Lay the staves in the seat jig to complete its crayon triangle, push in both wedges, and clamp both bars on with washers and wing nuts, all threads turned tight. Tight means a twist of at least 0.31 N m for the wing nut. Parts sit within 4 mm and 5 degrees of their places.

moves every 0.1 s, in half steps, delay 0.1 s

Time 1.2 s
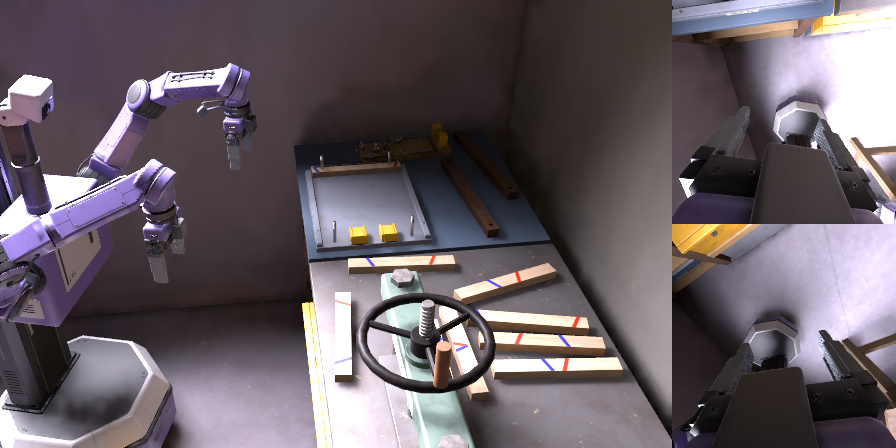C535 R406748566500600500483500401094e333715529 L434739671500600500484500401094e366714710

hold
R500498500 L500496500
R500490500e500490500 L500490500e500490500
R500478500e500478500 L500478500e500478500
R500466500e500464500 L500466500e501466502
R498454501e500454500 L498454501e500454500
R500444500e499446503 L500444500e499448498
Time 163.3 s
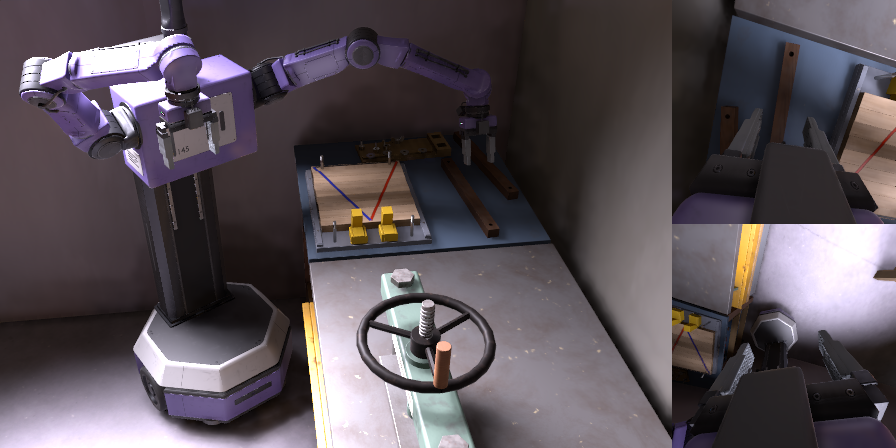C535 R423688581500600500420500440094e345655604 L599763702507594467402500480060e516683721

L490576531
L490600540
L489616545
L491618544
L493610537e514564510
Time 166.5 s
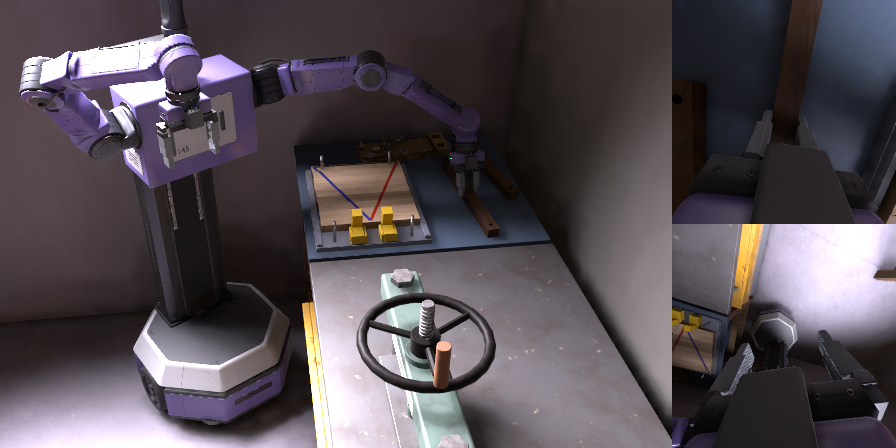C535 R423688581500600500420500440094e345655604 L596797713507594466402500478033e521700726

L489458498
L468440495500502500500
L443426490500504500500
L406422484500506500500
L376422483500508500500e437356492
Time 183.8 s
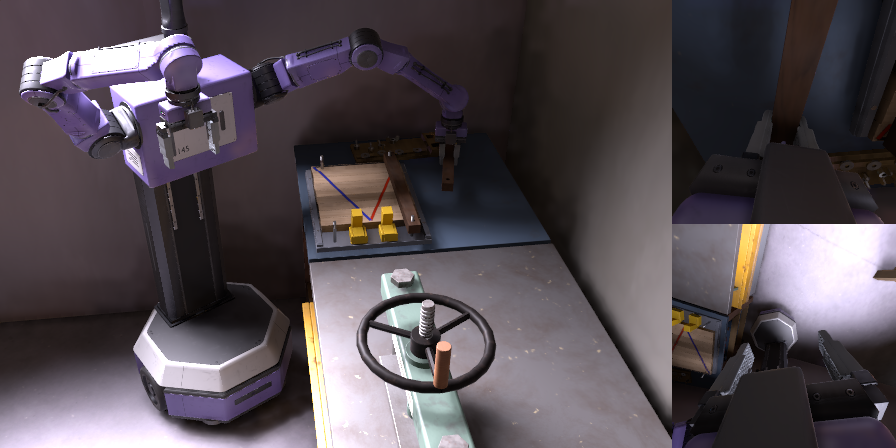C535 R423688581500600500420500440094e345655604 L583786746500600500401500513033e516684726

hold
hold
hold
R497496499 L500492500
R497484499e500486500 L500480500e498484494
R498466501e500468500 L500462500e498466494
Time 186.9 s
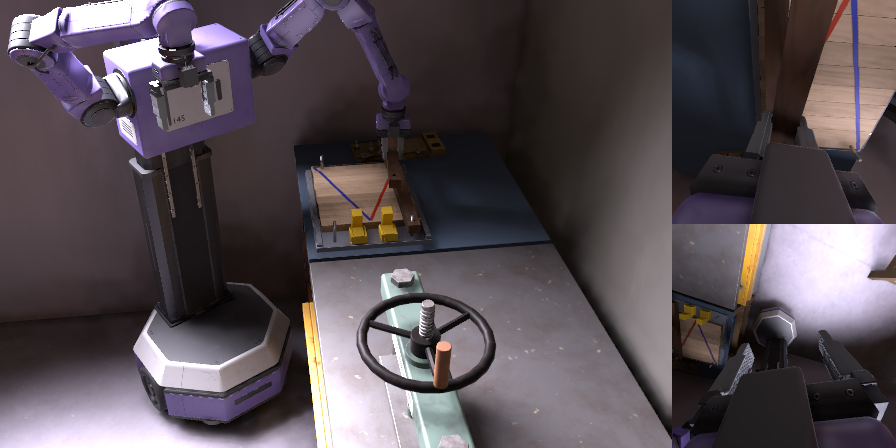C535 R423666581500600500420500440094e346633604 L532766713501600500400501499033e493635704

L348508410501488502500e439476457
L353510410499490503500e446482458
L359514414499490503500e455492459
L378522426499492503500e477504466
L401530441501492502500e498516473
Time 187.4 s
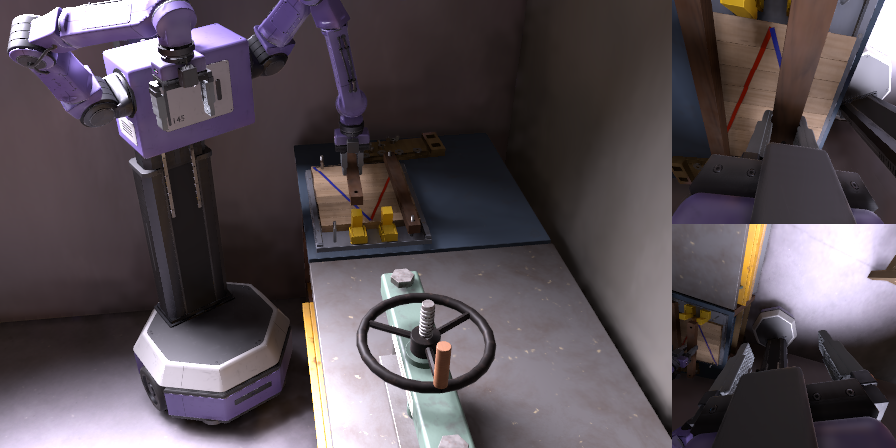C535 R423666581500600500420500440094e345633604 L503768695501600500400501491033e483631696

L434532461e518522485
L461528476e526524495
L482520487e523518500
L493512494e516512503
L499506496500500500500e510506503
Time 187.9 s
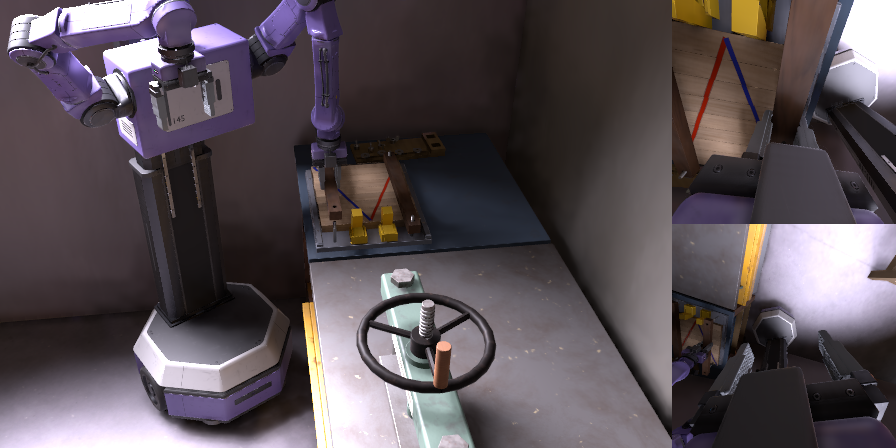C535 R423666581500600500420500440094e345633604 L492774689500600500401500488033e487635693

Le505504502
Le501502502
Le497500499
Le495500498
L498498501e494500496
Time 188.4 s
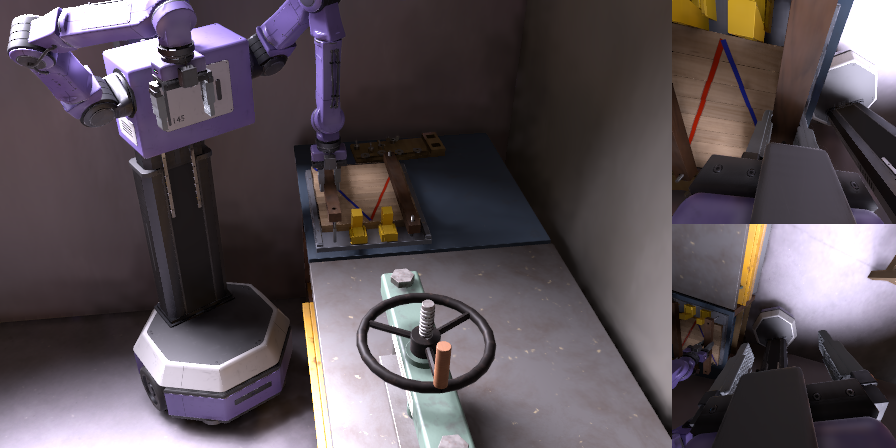C535 R423666581500600500420500440094e345633604 L492774688500600500401500488033e488636694

Le494500496
Le494500496
Le495500493
Le495500493
Le495500493
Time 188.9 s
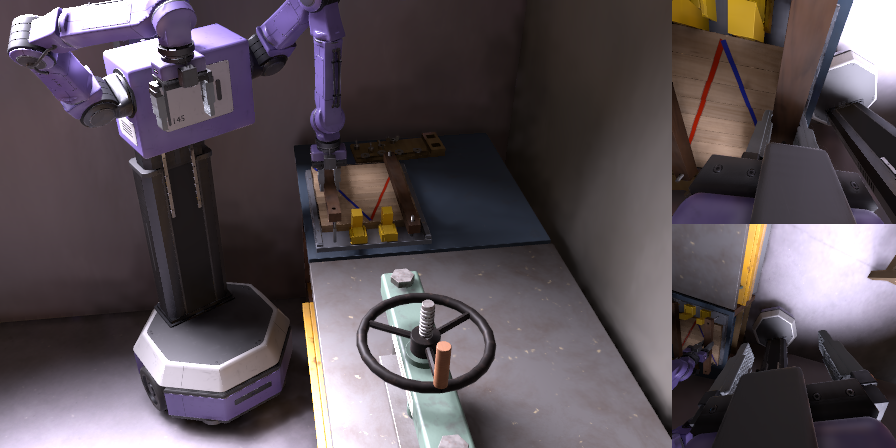C535 R423666581500600500420500440094e345633604 L492774688500600500401500488033e488636694

Le496500495
Le494500496
Le494500496
Le494500496
Le494500496
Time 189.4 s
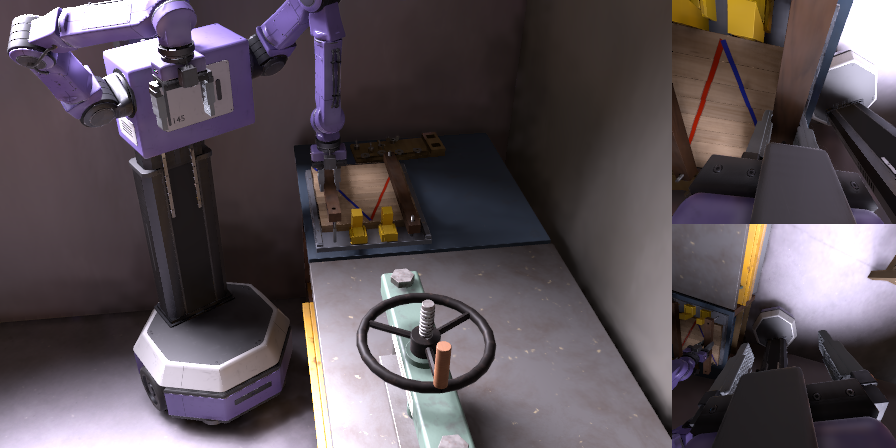C535 R423666581500600500420500440094e345633604 L492774688500600500401500488033e488636694

Le496500495
Le496500495
Le496500495
Le495500493
Le495500493
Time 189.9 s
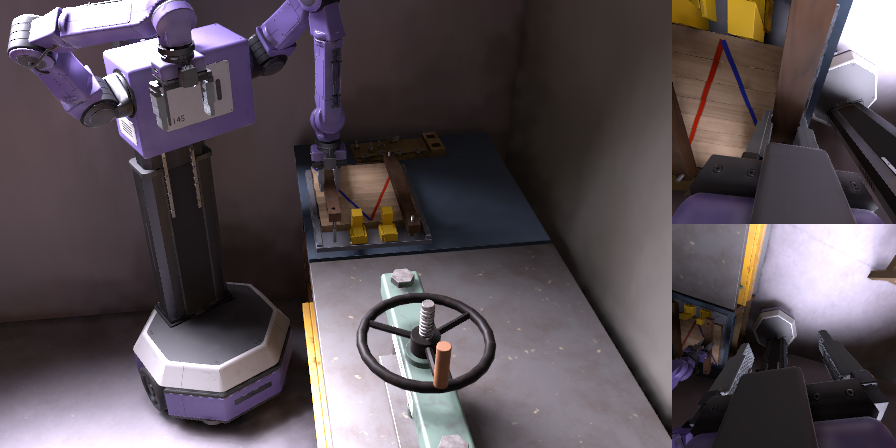C535 R423666581500600500420500440094e345633604 L492774688500600500401500488033e488636694

Le493500494
Le494500496
Le494500496
Le496500495
Le496500495
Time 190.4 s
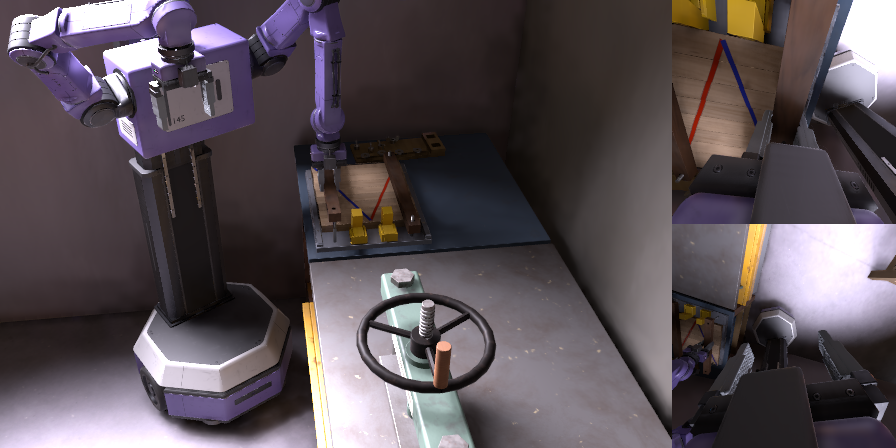C535 R423666581500600500420500440094e345633604 L492774688500600500401500488033e488636694

hold
hold
L501502502
L500506500
L500512500
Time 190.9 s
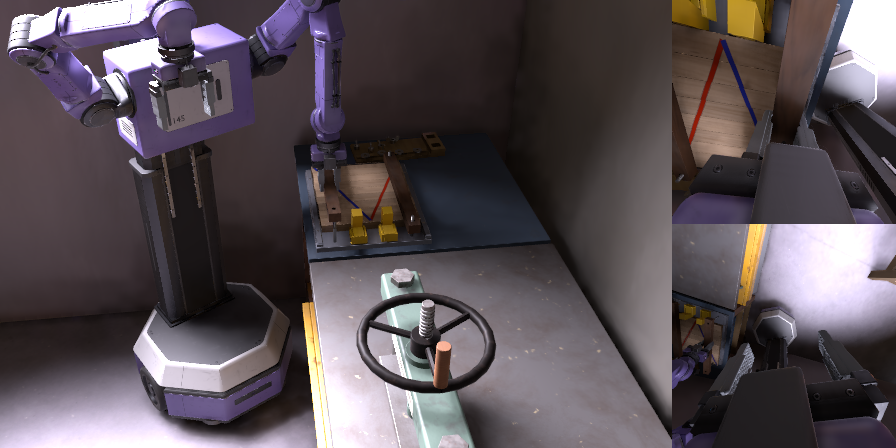C535 R423666581500600500420500440094e345633604 L492774688500600500401500488033e488636694

L502516499
L502518499
L500518500
L498516501
L498510501
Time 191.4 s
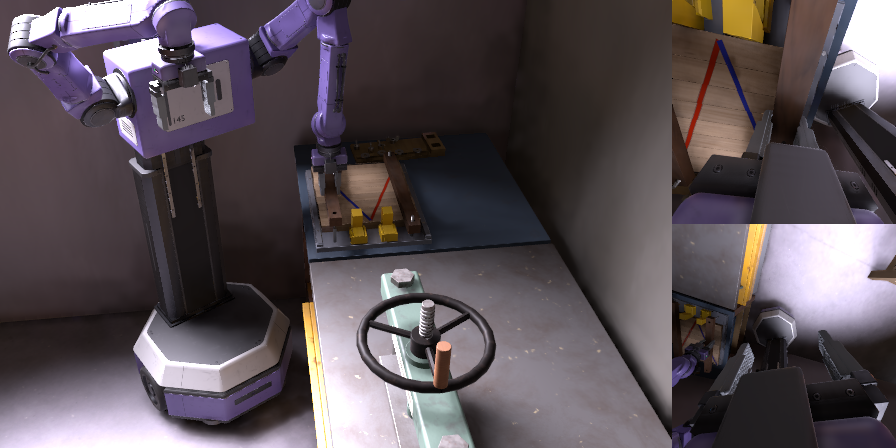C535 R423666581500600500420500440094e345633604 L492778688500600501401500488033e494639696

hold
L502502499
hold
hold
hold
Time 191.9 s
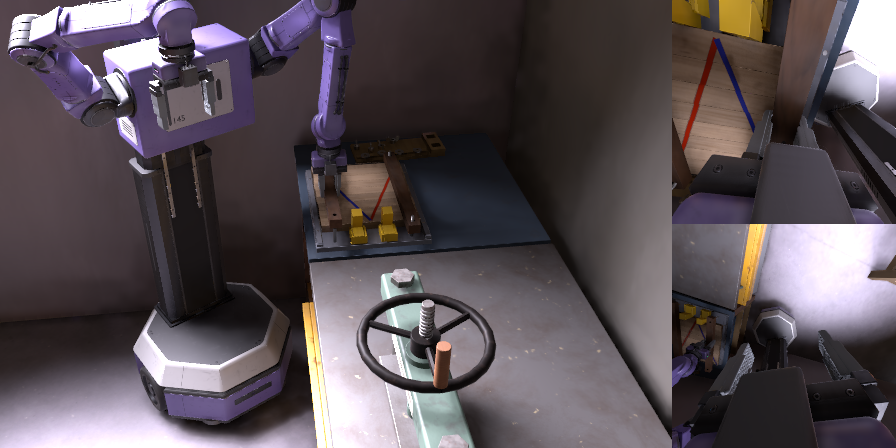C535 R423666581500600500420500440094e345633604 L492779688500600500401500488033e497641698

hold
L501506502
L501514502
L500526500
L502536499500502500500
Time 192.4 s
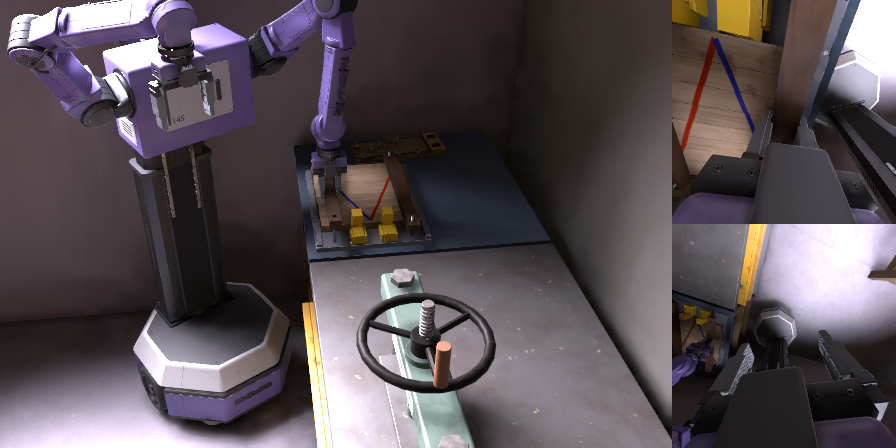C535 R423666581500600500420500440094e345633604 L492781688500600500401500488033e499643699

L500542500
L500538500
L500528500
L500518500
hold
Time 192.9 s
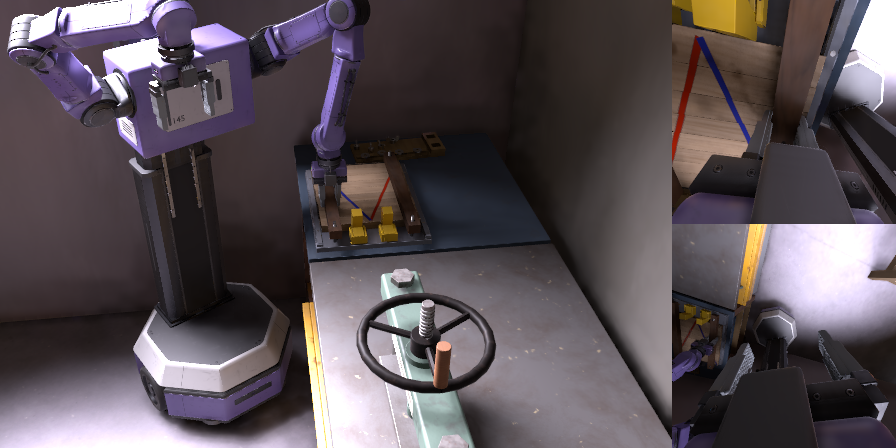C535 R423666581500600500420500440094e345633604 L492788688500600500401500488033e506651701

L500506500500500500517
hold
hold
hold
hold
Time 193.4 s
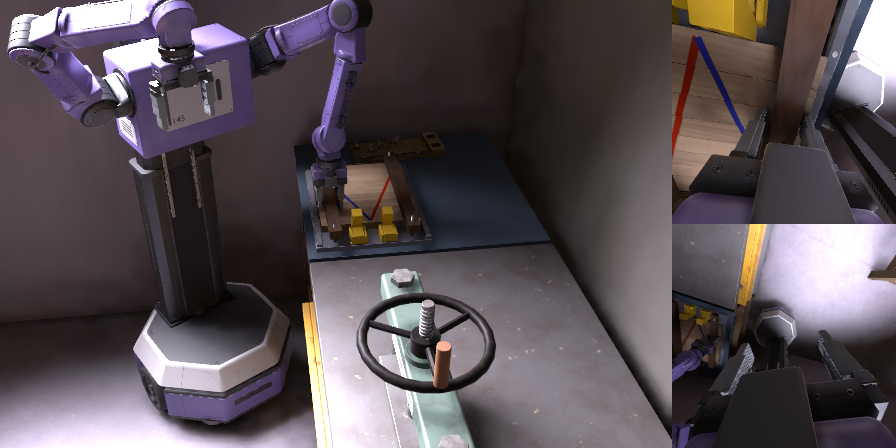C535 R423666581500600500420500440094e345633604 L492789688500600500401500488050e507652702

hold
hold
hold
hold
L500494500
L500488500
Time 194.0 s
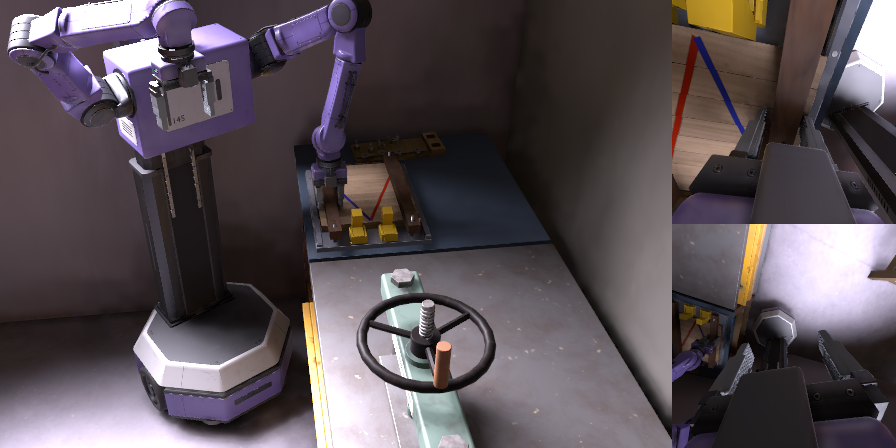C535 R423666581500600500420500440094e345633604 L492788688500600500401500488050e507652701

L503474503500502500500e478470498
L505458509500504500500e462450495
L520438525500510500500e437426492
L534424545500518500500
L555418571500530500500
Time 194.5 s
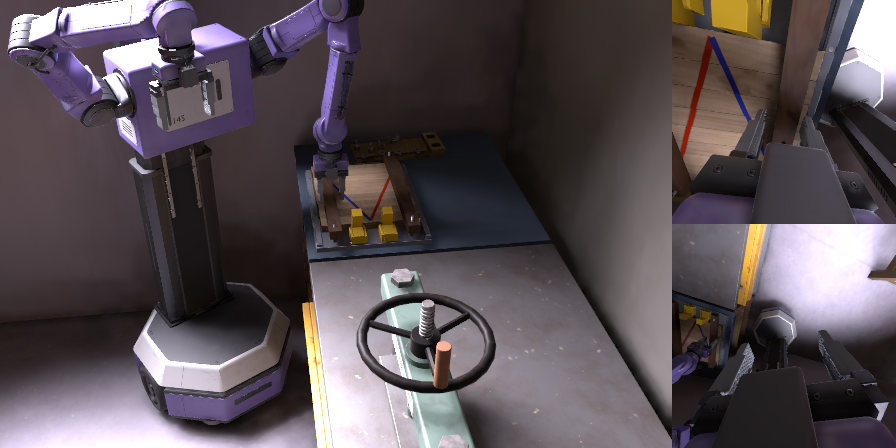C535 R423666581500600500420500440094e345633604 L494781690500600500400500492050e502645700

L572418595502538499500
L585422613502546499500e437442520
L595428622502550499506e458458531
L597438628500552500500e484474542
L601448631500554500500e505486554
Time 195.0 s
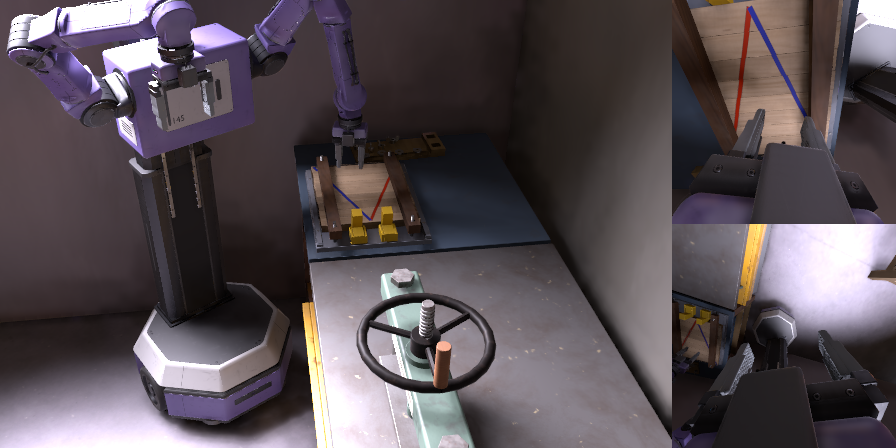C535 R423666581500600500420500440094e345633604 L511764712500600499403500523056e486629705

L603460637502554499500
L604470640502556499500
L605486642504556499500
L605500642502558499500
L607516641502558499500e566550591
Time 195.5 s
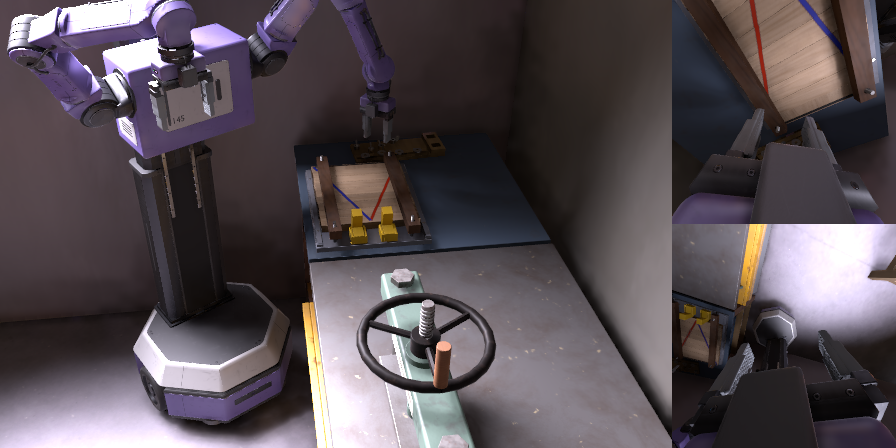C535 R423666581500600500420500440094e345633604 L529758736500600499416501555056e491629717

L606528640502558499500
L603542638504556499500
L600552635504554499500
L596564630504552499500
L591570624502548499500e543608608
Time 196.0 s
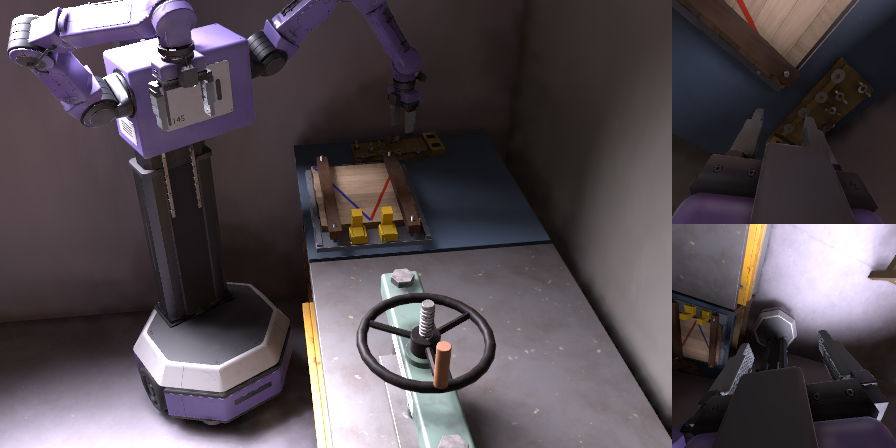C535 R423666581500600500420500440094e345633604 L550765763500600499443500582056e504641737

L576572604501542497500e528606603
L560570580501532497500e517598590
L537558552501520497500e510576560
L521544528e506552534
L509528512e506530515
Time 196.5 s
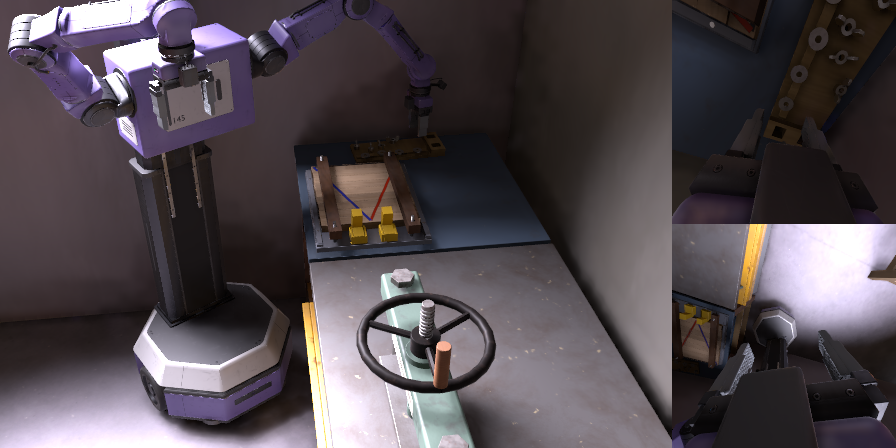C535 R423666581500600500420500440094e345633604 L563778781499600499465501594056e510663757

L504516505501502497500e501514508
hold
hold
hold
hold
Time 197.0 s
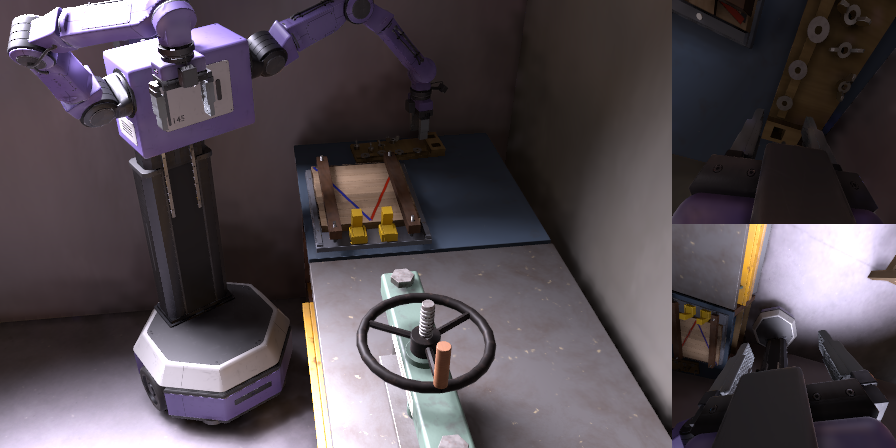C535 R423666581500600500420500440094e345633604 L563780782501600500466500594056e510665758

hold
L499512498
L499526498
L498546501501500502500
L498562501
L498566501
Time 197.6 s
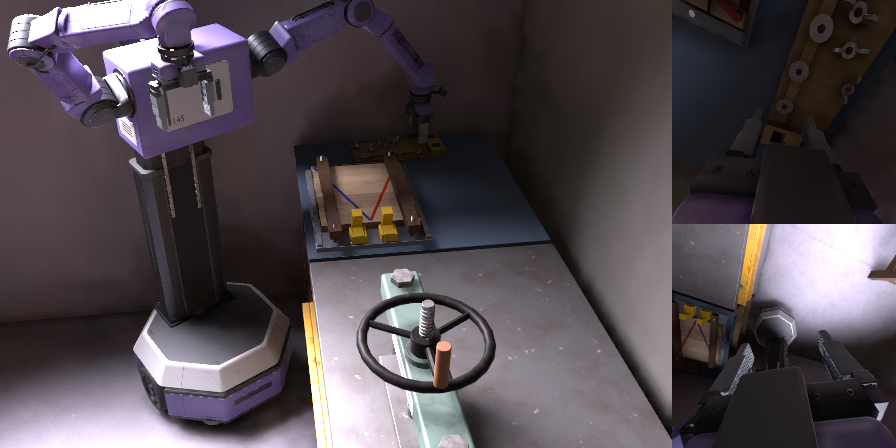C535 R423666581500600500420500440094e345633604 L563786781500600500466500594056e511670759

L500562500
L500544500
L499528498
hold
L500506500
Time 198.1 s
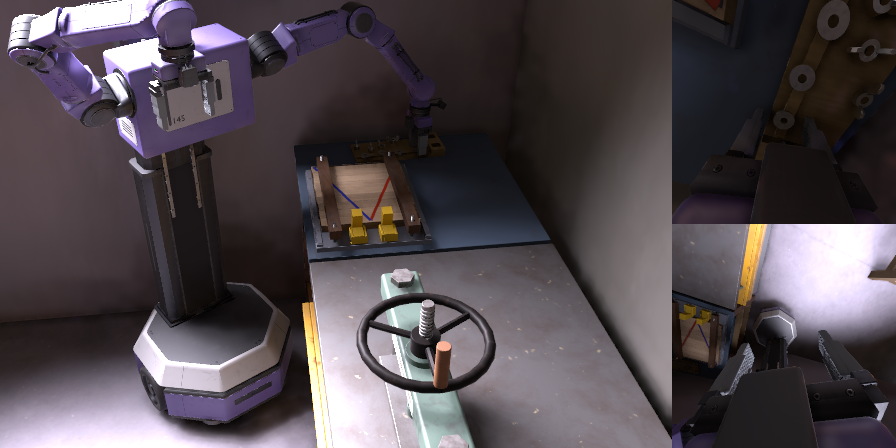C535 R423666581500600500420500440094e345633604 L563795781500600500466500594056e512677761

hold
L500500500
hold
hold
L500500500500500500460
L500500500500500500460
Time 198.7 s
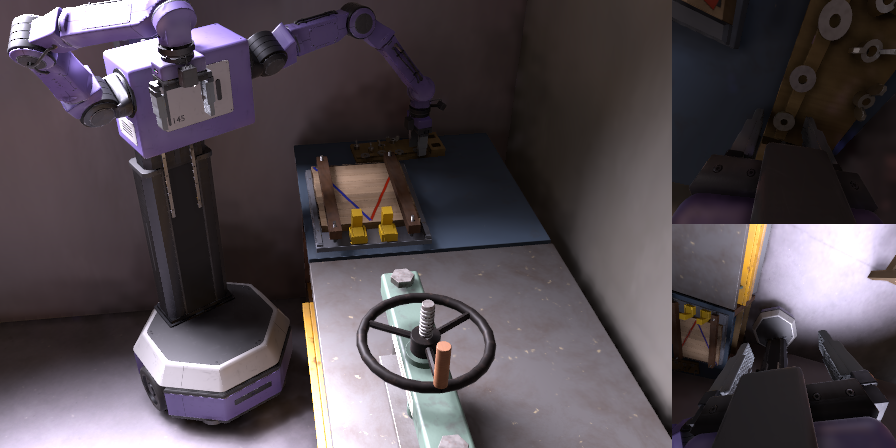C535 R423666581500600500420500440094e345633604 L563795781500600500466500594053e512677761

L500500500500500500460
L500500500500500500471
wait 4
L498494501
L498488501
L499470496
L495452491
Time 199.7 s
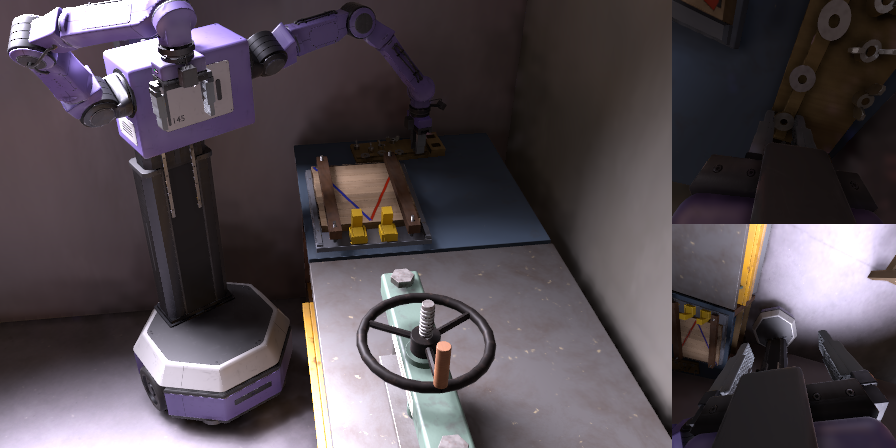C535 R423666581500600500420500440094e345633604 L563794781500600500466500594028e512676760

L479428474
L462412455
L442400430
L424398411
L413400398
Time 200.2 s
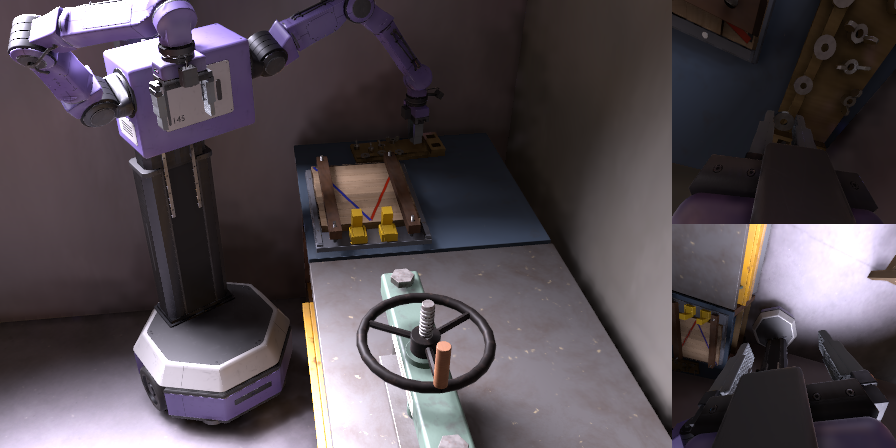C535 R423666581500600500420500440094e345633604 L557779774500600500466500594028e508655753

L409406393
L416426401
L428450416
L450482442
L470502464
